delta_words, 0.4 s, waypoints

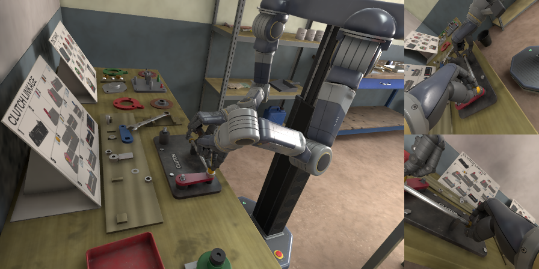R 37 481 762, -52 83 -20, -78 -56 -28, 13, tips 15 26 125, 15 66 126, 6 43 74, -10 40 66, -22 39 60. L 101 456 587, -2 100 2, 35 2 -94, 0, tips 15 -40 123, 24 -54 125, 6 -54 122, -10 -42 60, -21 -41 54. Base. Camera 527, 8 51 85, 99 -15 0

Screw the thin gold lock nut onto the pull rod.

R down 5 tipnear 9 tipleft 27 close 1t501501500i500500500m500500500r500500500l500500500 L down 8 tipaway 0 open 1t500496499i499504499m500498502r500500500l500500500 B500500500
